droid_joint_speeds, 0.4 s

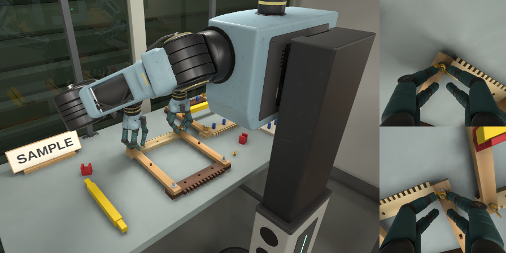R joints 54 20 -80 87 -123 85 -1, 437 -36 55, 0 0 -100, -39 -92 0, 15, tips 18 -16 132, 19 15 132, -19 16 131, -19 -15 131. L joints 57 42 -83 97 -116 78 -6, 447 167 55, 0 -1 -100, 47 -88 1, 15, tips 19 16 131, 19 -15 131, -19 -15 131, -19 15 131. Torso joints 801. Base. Camera -341 589 641, 65 -57 -50, -66 -76 1

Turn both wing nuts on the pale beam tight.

[-0.19, -0.20, 0.35, -0.25, -0.25, 0.15, 1.99, 0.87, 0.000, 0.002, -0.002, 0.000, 0.000, 0.000, 0.000, 0.000, 0.000, 0.000, 0.000, 0.000, 0.16, 0.10, -0.18, 0.00, 0.13, -0.11, -2.05, 0.87, 0.000, 0.001, -0.002, 0.000, 0.000, 0.000, 0.000, 0.000, 0.000, 0.000, 0.000, 0.000, -0.001, 0.000, 0.000, 0.000]
